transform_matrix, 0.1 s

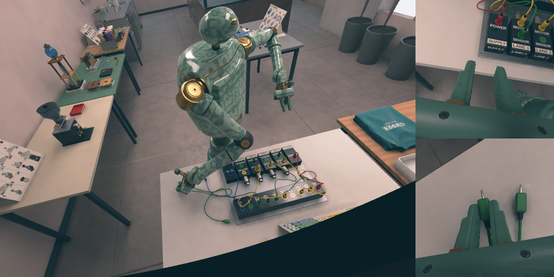R -15 -456 34, -59 -26 -76, -41 91 1, 14. L 343 246 210, 51 -57 -64, -74 -67 0, 26. Base. Camera 505 -728 985, -45 52 -73, 83 54 -13
right matrix: -0.697 -0.406 -0.592 -0.015 -0.314 0.914 -0.257 -0.456 0.645 0.007 -0.764 0.034; gripper: 0.014
left matrix: 0.433 -0.743 0.510 0.343 -0.478 -0.669 -0.570 0.246 0.765 0.003 -0.644 0.210; gripper: 0.026
base: 0.000 0.000 0.000

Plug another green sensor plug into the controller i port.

right matrix: -0.747 -0.467 -0.474 0.009 -0.400 0.884 -0.241 -0.454 0.532 0.009 -0.847 0.082; gripper: 0.000
left matrix: 0.433 -0.743 0.510 0.343 -0.477 -0.669 -0.570 0.247 0.765 0.003 -0.644 0.209
